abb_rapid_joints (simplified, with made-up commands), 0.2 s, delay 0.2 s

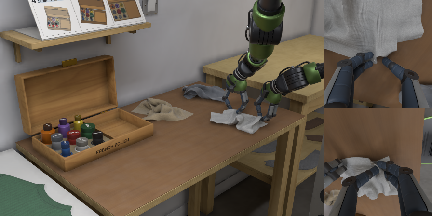R joints -40 -28 94 -65 -38 -89, 327 -121 848, 27 5 -96, -96 11 -27, 0, tips 0 -4 141, 12 6 144, -12 6 144. L joints -49 26 37 -45 -56 -88, 467 -123 837, -1 0 -100, 94 34 -1, 19, tips 0 18 145, 12 -18 147, -12 -18 147. Torso joints 826. Base. Camera -589 1169 1527, 71 -59 -39, -64 -77 1
T_ROB_R: MoveAbsJ [-39.6,-28.0,93.6,-64.8,-37.6,-88.5], v10, fine, tool0;
T_ROB_R: g_MoveTo 0.0;
T_ROB_R: Set_thumb [0.0,-4.5,141.1];
T_ROB_R: Set_index [11.5,6.2,144.1];
T_ROB_R: Set_middle [-11.5,5.9,144.2];
T_ROB_L: MoveAbsJ [-48.7,26.3,36.9,-45.1,-56.4,-87.8], v10, fine, tool0;
T_ROB_L: g_MoveTo 19.2;
T_ROB_L: Set_thumb [0.0,17.9,145.4];
T_ROB_L: Set_index [11.5,-18.5,146.8];
T_ROB_L: Set_middle [-11.5,-18.3,146.7];
Set_torso [826.3];
Set_base [0.0,0.0,0.0];

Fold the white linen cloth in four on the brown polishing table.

T_ROB_R: MoveAbsJ [-39.6,-28.1,93.7,-64.6,-37.6,-88.7], v10, fine, tool0;
T_ROB_R: Set_thumb [0.0,14.0,130.0];
T_ROB_R: Set_index [11.5,-10.6,135.8];
T_ROB_R: Set_middle [-11.5,-10.7,135.9];
T_ROB_L: MoveAbsJ [-48.7,26.4,36.4,-45.3,-56.2,-87.4], v20, fine, tool0;
T_ROB_L: g_MoveTo 0.0;
T_ROB_L: Set_thumb [0.0,1.4,138.8];
T_ROB_L: Set_index [11.5,-4.2,142.3];
T_ROB_L: Set_middle [-11.5,-4.6,142.2];
Set_base [0.0,0.2,0.0];
